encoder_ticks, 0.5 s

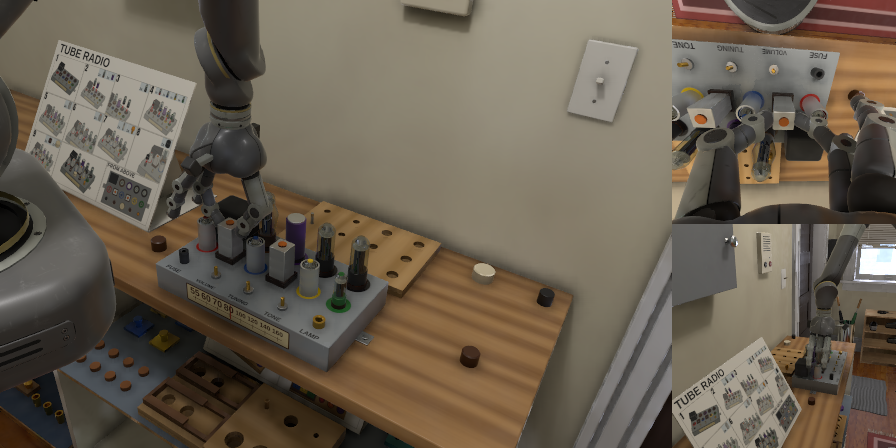R joints -10 38 23 122 -35 28 -64, 443 232 122, -1 5 -100, -35 94 5, 26, tips 0 -26 176, 30 95 176, 0 23 178, -30 95 176. Torso joints 885. Base. Camera 53 -463 610, 57 63 -52, 77 -63 7
1937,2482,2305,3435,1645,2365,1324,26,0,-26,176,30,95,176,0,23,178,-30,95,176,885,0,0,2048

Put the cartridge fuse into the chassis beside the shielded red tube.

1953,2460,2324,3438,1653,2390,1306,31,0,-28,175,30,105,171,0,27,178,-30,105,171,885,0,0,2048
